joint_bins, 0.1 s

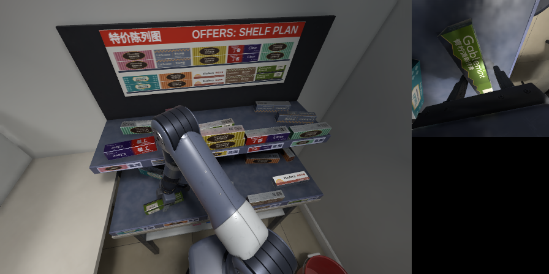R joints -31 63 95 52 25 -120, 391 287 27, -9 33 -94, -97 -23 1, 61. Torso joints 579. Base. Head -10 46. Camera 21 141 840, 69 -12 -72, -17 -99 0

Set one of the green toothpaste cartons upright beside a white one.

128 128 127 126 128 130 49 128 128 128 128 128 128
